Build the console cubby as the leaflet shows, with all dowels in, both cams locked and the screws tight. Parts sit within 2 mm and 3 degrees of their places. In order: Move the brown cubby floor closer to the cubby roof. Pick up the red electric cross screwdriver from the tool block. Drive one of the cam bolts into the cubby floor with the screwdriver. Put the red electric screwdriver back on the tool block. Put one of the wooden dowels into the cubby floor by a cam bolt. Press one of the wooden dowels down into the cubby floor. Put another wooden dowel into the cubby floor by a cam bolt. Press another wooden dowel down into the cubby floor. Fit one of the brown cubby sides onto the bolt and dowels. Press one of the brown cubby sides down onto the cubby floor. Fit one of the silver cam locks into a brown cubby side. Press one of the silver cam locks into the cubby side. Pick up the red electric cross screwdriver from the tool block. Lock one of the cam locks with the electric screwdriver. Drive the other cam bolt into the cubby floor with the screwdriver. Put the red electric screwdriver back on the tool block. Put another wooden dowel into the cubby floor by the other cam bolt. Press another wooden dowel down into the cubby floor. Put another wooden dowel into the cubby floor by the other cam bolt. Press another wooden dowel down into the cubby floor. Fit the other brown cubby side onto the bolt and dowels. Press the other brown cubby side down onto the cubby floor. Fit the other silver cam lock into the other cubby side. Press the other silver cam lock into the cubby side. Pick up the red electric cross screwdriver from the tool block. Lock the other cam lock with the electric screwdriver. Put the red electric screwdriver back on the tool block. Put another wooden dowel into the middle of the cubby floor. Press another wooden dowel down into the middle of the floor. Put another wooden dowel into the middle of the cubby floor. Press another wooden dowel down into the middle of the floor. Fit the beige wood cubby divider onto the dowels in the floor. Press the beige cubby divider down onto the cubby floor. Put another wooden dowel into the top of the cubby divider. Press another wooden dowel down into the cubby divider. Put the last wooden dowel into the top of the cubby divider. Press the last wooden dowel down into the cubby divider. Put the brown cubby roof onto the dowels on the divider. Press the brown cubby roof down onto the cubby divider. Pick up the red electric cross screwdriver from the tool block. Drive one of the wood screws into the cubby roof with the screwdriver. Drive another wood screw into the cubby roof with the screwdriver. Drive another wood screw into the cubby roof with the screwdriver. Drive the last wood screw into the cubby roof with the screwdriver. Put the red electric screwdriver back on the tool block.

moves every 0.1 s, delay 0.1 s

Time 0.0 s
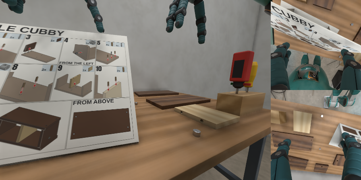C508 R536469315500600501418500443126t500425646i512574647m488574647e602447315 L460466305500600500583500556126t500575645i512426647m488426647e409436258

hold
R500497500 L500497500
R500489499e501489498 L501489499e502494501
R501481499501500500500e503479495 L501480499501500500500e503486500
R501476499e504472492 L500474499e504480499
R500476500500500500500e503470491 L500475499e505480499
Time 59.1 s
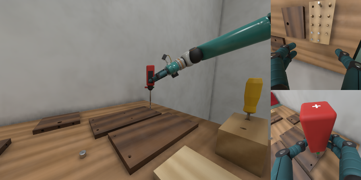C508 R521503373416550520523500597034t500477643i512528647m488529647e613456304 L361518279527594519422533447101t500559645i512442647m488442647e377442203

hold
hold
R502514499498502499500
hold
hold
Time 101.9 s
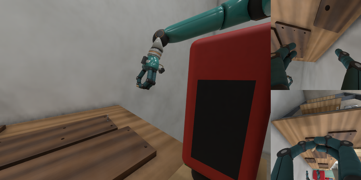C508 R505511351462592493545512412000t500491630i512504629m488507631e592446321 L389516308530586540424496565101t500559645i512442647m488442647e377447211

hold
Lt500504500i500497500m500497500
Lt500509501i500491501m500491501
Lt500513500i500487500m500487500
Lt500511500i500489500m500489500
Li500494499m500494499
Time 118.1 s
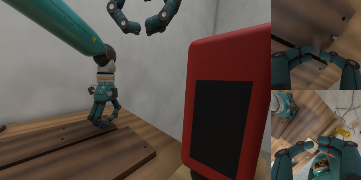C508 R502480293500600500598500480007t500487630i512511630m488512631e570427323 L475542326500600502547498588015t500516625i512484630m488484630e437452269

L498514497t500505507
L498514497t500505508
Lt500506509
L498514496t500507510
Lt500508510
Lt500509511
Lt500510511
Lt500510512
Lt500511512
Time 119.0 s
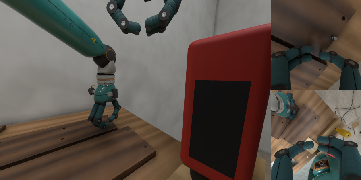C508 R502480293500600500598500480007t500487630i512511630m488512631e570427323 L475543326500600503547497588014t500515626i512484630m488484630e436452269

Lt500512512e494519502
Lt500513512e488528502
R499500502 Lt500513512e489530502
Lt500514512e491532502
L498518497e492534501
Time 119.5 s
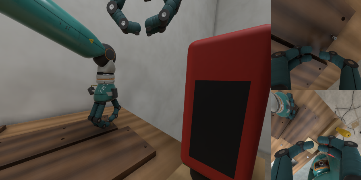C508 R502480293500600500598500480007t500487630i512511630m488512631e570427323 L475542326501600503547497588014t500515628i512484630m488484630e432458269

Lt500515511e494535501
Lt500515511e498530501
Lt500516511
hold
hold
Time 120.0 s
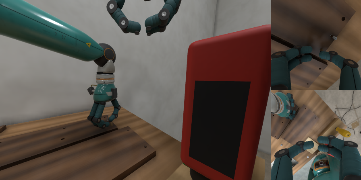C508 R502480293500600500598500480007t500487630i512511630m488512631e570427323 L475542326501600503547497588015t500516629i512484630m488484630e427468269

R501499503500502500500t500499500i500502501m500502500 L498511498
R503498505500504500500t500495500i500505501m500505500 L498503497
R506495506500507500500 L499491497t500515509
R509493508500509500500 L499479495
R512489510500513500500 L496467483t500503500
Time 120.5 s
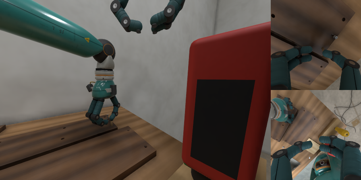C508 R505478294500600500596500473015t500483630i512516631m488516631e572427322 L475538324500600501547499588027t500528638i512484630m488484630e427466268

R514486512500516500500 L491460470499500500500t500490493
R512484514500518500500 L488458461t500488492
R509483516500520500500 L488458458t500491494
R502482516500521500500 L488459457
R494482515500520499500 L487459456
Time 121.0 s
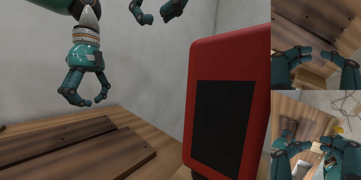C508 R511469302499600500582500443017t500482630i512516631m488516631e581429320 L470516306500600501547499588018t500519630i512484630m488484630e413452260

R485485512501520499500e485489500 L487459456
R478489508501520499500e480486500 L487459456
R474492505501520500500 L487459455
R473495503501520500500 L487459455
R472497501500520500500 L487459456e484476465
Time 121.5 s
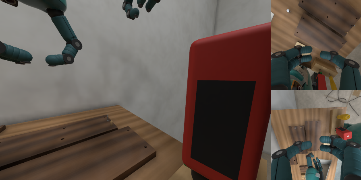C508 R500462307500600500554500416017t500482630i512516631m488516631e572424320 L462494282500600501547499588017t500518630i512484630m488484630e400438244

R472498500500520500500 L487459456
R473499500501519501500 L487459455
R476500499501517501500 L487461455
R480500499500513500500e483492496 L488464459
R485500499500510500500 L490468465
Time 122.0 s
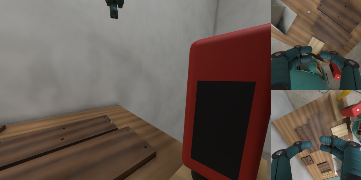C508 R486461307500600500522500402017t500482630i512516631m488516631e558419320 L455472258500600501547499588017t500518630i512484630m488484630e391427223

R490500499500508500500 L493476474
R493500500500505501500e493501502 L495484483
R496501501500502501500e496503503 L498493492
R499501501500501500500 L500498498
R500501500
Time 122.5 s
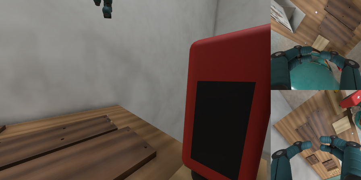C508 R482461306500600500512500401017t500482630i512516631m488516631e553418319 L452463248500600500547500588017t500518630i512484630m488484630e389423212

hold
hold
R500500500 B500502500
B500505500
B500509500
B500512500
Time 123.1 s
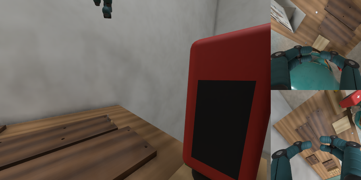C508 R482461306500600500511500401017t500482630i512516631m488516631e553418319 L452462248499600500547500588017t500518630i512484630m488484630e389423213

B500515500
L499500500 B500519500
B500522500
B500524500
B500527500
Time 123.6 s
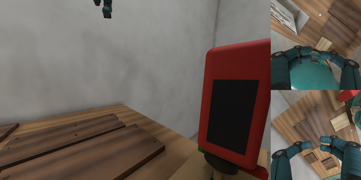C508 R482461306500600500511500401017t500482630i512516631m488516631e553418319 L452462248499600500547500588017t500518630i512484630m488484630e389423213

B500529500
B500532500
B500534500
B500535500
B500536500
